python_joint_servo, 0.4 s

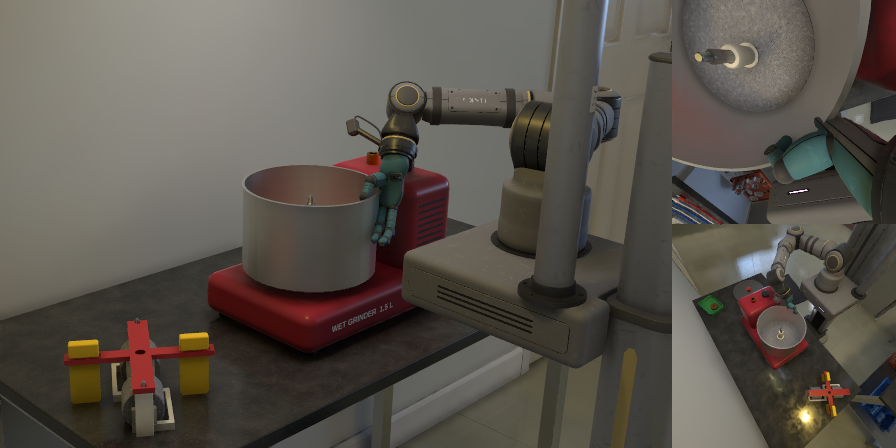R joints 80 92 88 124 126 -81 -66, 324 85 222, -37 90 -24, -5 -28 -96, 40, tips 28 36 70, 17 87 104, 4 90 105. Torso joints 583. Base. Camera -679 1227 731, 65 -69 -33, -72 -70 4
arm.servo_j([1.391, 1.613, 1.541, 2.161, 2.195, -1.422, -1.151])
arm.gripper.move(0.040)
arm.move_thumb(0.028, 0.036, 0.070)
arm.move_index(0.017, 0.087, 0.104)
arm.move_middle(0.004, 0.090, 0.105)
torso.move(0.583)
base.move(0.000, 0.000, 0.000)

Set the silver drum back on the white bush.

arm.servo_j([1.304, 1.597, 1.587, 2.079, 2.275, -1.538, -1.043])
arm.gripper.move(0.037)
arm.move_thumb(0.026, 0.036, 0.069)
arm.move_index(0.017, 0.082, 0.105)
torso.move(0.587)
